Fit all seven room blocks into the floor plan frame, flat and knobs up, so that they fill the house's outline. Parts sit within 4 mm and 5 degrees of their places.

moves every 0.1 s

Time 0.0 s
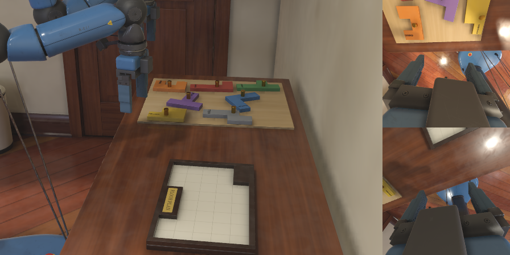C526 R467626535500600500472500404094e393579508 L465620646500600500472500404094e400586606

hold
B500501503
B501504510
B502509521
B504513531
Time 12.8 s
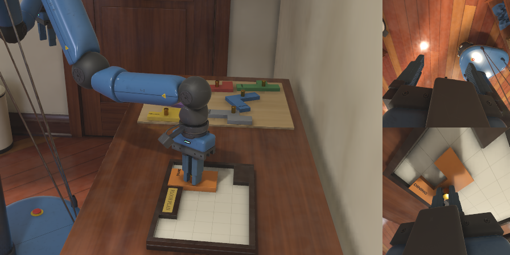C526 R504666509499600500581501441015e438610552 L353651751500600500559500419094e345617676

R500501500500500499510
hold
hold
hold
R500500500
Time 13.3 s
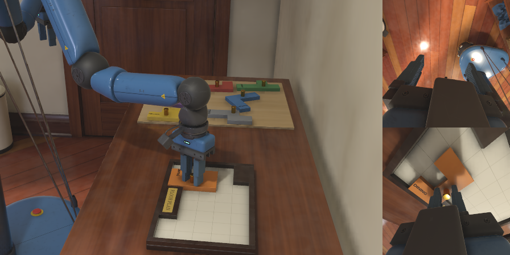C526 R504666509500600500581500441025e437610553 L353651751500600500559500419094e345617676

R499491500
R499480500500500500503
R499477504500499500500
R498481510500498500500
R496489520500494501500
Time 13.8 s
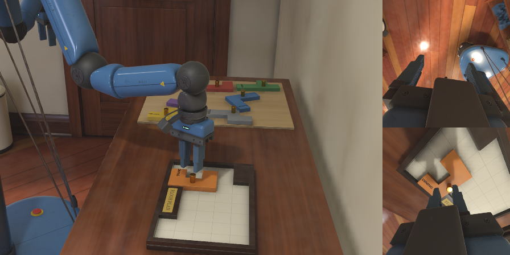C526 R503657512500600500582500443028e437611553 L353651751500600500559500419094e345617675

R494496531500490501500
R492500542500488500500
R491500549500486500500
R490500551500485500500
R490500551501485500500
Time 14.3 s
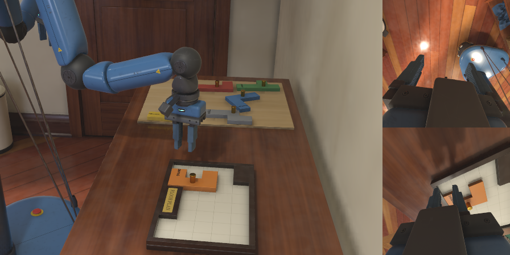C526 R498657537500600499594500466028e427615564 L353651751500600500559500419094e345617675

R490500552501485500500
R490500552501485500500
R490500551501485500500
R490500552500485500500
R490500552500485500500
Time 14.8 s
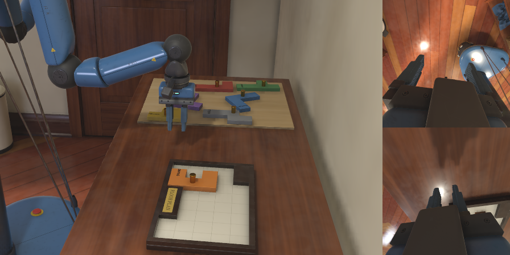C526 R492657566500600499600500494028e416618572 L353651751500600500559500419094e345617675

R490500551501485500500
R490500551501485500500
R491500552501485500500
R491501552501485501500
R491500552501485501500
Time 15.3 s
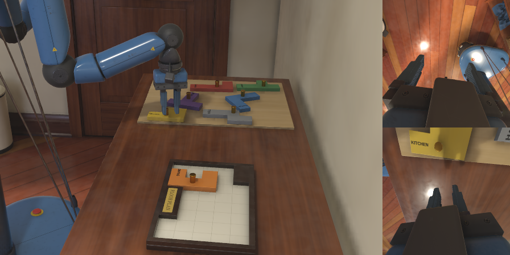C526 R487657594500600499597500523028e412618574 L353651751500600500559500419094e345617675

R491500548501486500500
R492500543501488500500
R495502532501491500500
R497505520501494500500
R499504510
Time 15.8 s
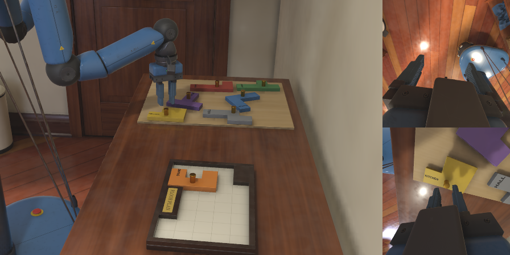C526 R483658611500600500592500540028e413618576 L353651751500600500559500419094e345617675

hold
R500500501500500500500
hold
R500500500
R500506499
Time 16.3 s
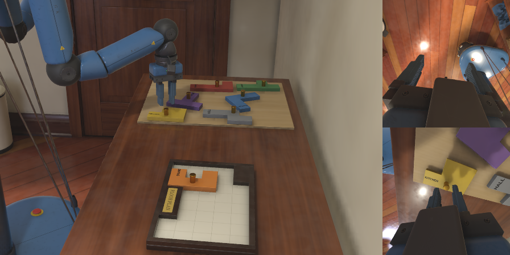C526 R483659612500600500592500540028e414618577 L353651751500600500559500419094e345617676

R500515499
R499518500
R499517500500500500472
R500513500
R500507500
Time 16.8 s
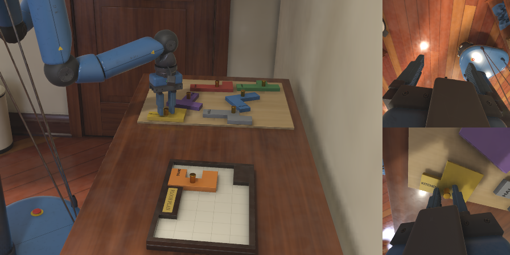C526 R483667612500600500592500540028e412618576 L353651751500600500559500419094e345617676

hold
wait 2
R500500500
hold
hold
R500489500
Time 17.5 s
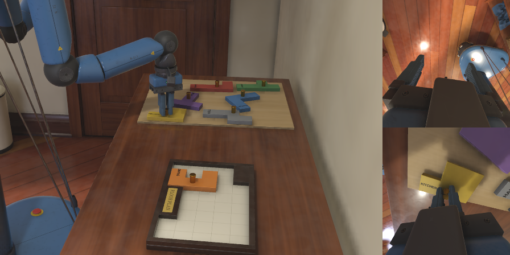C526 R483667612500600500592500540015e412618576 L353651751500600500559500419094e345617676

R500479499
R502474494500503500500
R505474487500506500500
R510481476500510500500
R514488464500515500500
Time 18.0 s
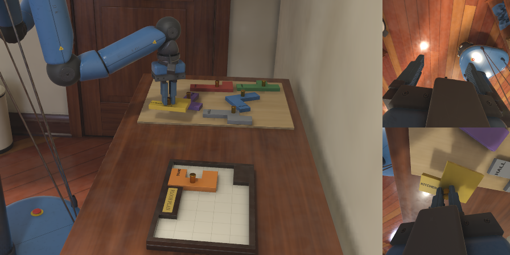C526 R486655604500600500596500529015e414618576 L353651751500600500559500419094e345617676

R517494455500519500500
R519499449499521500500
R520500447499522500500
R520500447499523500500
R521500447499523500500
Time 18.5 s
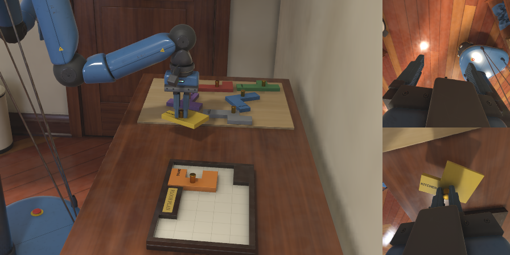C526 R497654576499600500599501488015e419617574 L353651751500600500559500419094e345617676

R521500447499522500500
R520500447499522500500
R520500446500523499500
R521500446500523499500
R521499447499523500500
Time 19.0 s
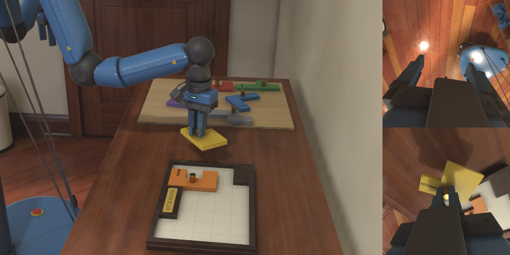C526 R508654547500600501585501448015e432614567 L353651751500600500559500419094e345617676

R521499447499523500500
R521500447499522500500
R521500447499522500500
R520499448499522499500
R518500453499520499500
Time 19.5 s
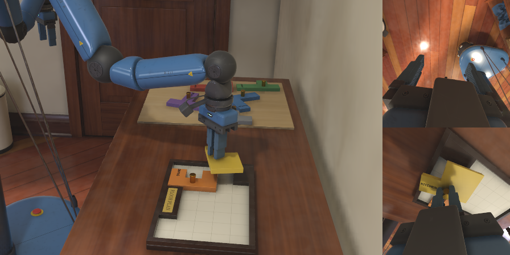C526 R520654518500600501556501417015e447606554 L353651751500600500559500419094e345617676

R516503460500517500500
R512508471500512500500
R507513483499508499500
R503514493
R501512499
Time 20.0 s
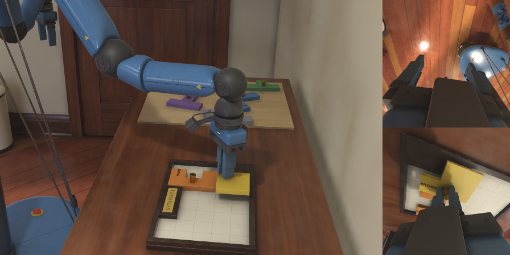C526 R524660507500600500541500409015e454600546 L353651751500600500559500419094e345617676

R500507501
hold
R500499500
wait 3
R500500500
R500501500500500501500
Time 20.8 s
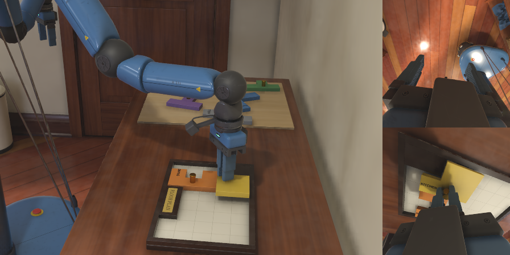C526 R524662507500600500542500409015e454600546 L353651751500600500559500419094e345617676

R500503499
R501504499
R500505500
R500505501
R499505501
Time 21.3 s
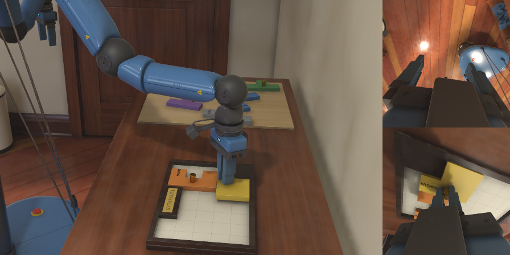C526 R524664507499600500542500409015e455599546 L353651751500600500559500419094e345617676

R500505500
R500505500
R500503500
hold
hold
R500501500500500500510
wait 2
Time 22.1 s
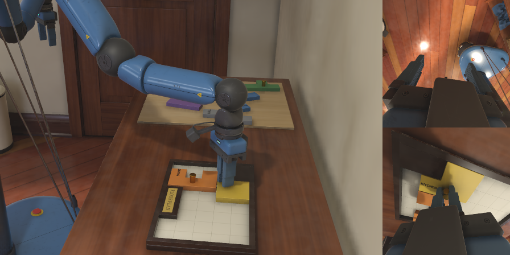C526 R524666507499600500542500409015e455599546 L353651751500600500559500419094e345617675

hold
hold
hold
R499495500
R499484500
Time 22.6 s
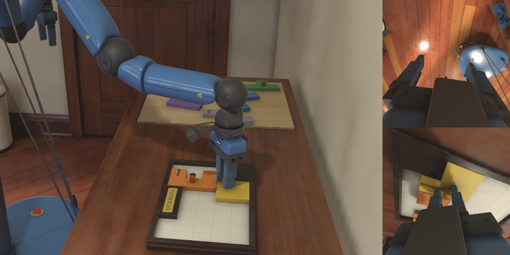C526 R524665507499600500542500409025e455599546 L353651751500600500559500419094e345617676

R500477502500500500503
R501479507
R502486515500499500500
R504494526500498500500
R505499537501497500500
